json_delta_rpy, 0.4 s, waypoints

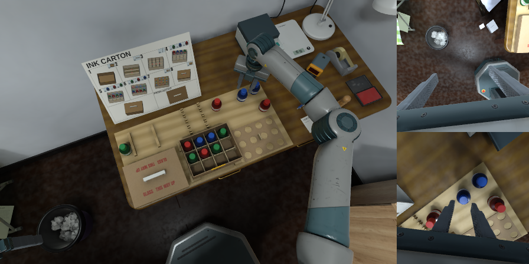R 703 -511 113, 0 0 -100, -78 -62 0, 41. L 498 392 300, 0 0 -100, 0 -100 0, 128. Base. Camera 358 -89 993, 28 -16 -95, -48 -88 1

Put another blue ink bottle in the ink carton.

{"right": {"position": {"x": -0.6, "y": -0.1, "z": -38.4}, "grip": 0.33}, "left": {"position": {"x": 0.1, "y": 0.0, "z": -0.1}}, "base": {"forward": -0.2, "left": -0.1, "turn_left": 0.0}}
